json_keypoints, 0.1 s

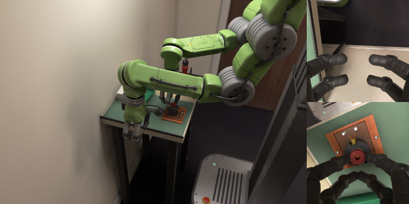R 390 73 58, 0 0 -100, 33 94 0, 20, tips 17 -18 146, 18 18 147, -18 5 147, -18 -6 146. L 435 325 100, 0 0 -100, -4 100 0, 31, tips 18 23 131, 18 -23 131, -18 -22 130, -18 23 130. Base. Camera 168 885 761, 27 -72 -64, -94 -34 0
{"right": {"points": [390.4, 72.8, 178.4, 383.5, 53.7, 58.5, 396.7, 91.5, 58.4], "thumb": [17.4, -18.2, 145.8], "index": [18.4, 17.7, 146.6], "middle": [-18.4, 5.1, 146.6], "ring": [-18.4, -6.4, 146.3]}, "left": {"points": [435.2, 325.3, 220.1, 434.4, 350.7, 100.1, 436.2, 300.2, 100.1], "thumb": [18.4, 23.0, 131.2], "index": [18.4, -23.5, 130.8], "middle": [-18.4, -22.4, 130.2], "ring": [-18.4, 22.6, 130.2]}, "base": [0.0, 0.0, 0.000]}

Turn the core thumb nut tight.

{"right": {"points": [390.4, 72.8, 177.6, 382.9, 52.2, 57.7, 397.3, 92.6, 57.5], "thumb": [17.5, -19.7, 144.9], "index": [18.4, 20.2, 145.7], "middle": [-18.4, 6.6, 145.7], "ring": [-18.4, -7.9, 145.3]}, "left": {"points": [435.3, 325.2, 220.1, 434.5, 350.6, 100.1, 436.3, 300.2, 100.0], "index": [18.4, -24.1, 130.8], "middle": [-18.4, -22.3, 130.1], "ring": [-18.4, 22.4, 130.1]}, "base": [0.1, -0.1, 0.000]}
